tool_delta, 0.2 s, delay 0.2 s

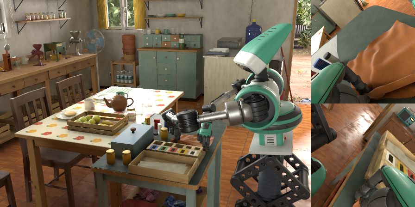R 271 775 1676, -1 100 1, -34 1 -94, 0, tips 9 44 122, 22 49 125, 6 60 123, -10 43 56, -22 42 51. L 110 774 1774, 1 100 0, -36 1 -93, 0, tips 12 -38 125, 21 -50 125, 8 -51 125, -10 -43 56, -22 -42 51. Base. Camera 1594, -1 29 96, 100 2 0

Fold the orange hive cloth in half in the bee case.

R501501503500500500500t508516493i497487494m500496498r500500500l500500500 L500500505500501500500t505473489i498514494m497511494r500500500l501501500 B500500500
